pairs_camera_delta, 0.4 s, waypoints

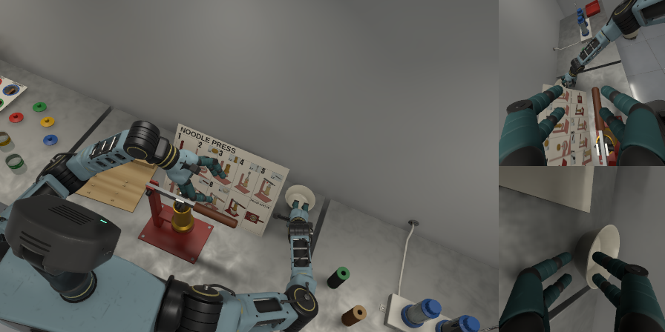R 183 177 1413, 9 -20 98, 27 -94 -22, 28, tips 18 -22 130, 19 22 130, -19 23 131, -19 -23 131. L -99 50 953, 63 48 61, -47 86 -20, 52, tips 19 34 131, 19 -34 131, -19 -34 131, -19 35 132. Base. Camera 1281, 13 -55 -82

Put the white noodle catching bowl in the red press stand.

R: position x=-1 y=+5 z=+9 rotation rx=+0.0 ry=+0.2 rz=+0.0 grip=+2 thumb thumb_x=+1 thumb_y=-2 thumb_z=+1 index index_x=+0 index_y=+1 index_z=+1 middle middle_x=+0 middle_y=-1 middle_z=+1 ring ring_x=+0 ring_y=+0 ring_z=+1 | L: position x=+0 y=+0 z=+0 grip=+1 thumb thumb_x=+0 thumb_y=+0 thumb_z=+0 index index_x=+0 index_y=-1 index_z=+0 middle middle_x=+0 middle_y=+0 middle_z=+0 ring ring_x=+0 ring_y=+0 ring_z=+0 | base forward=+0 left=+0 turn_left=+0.0
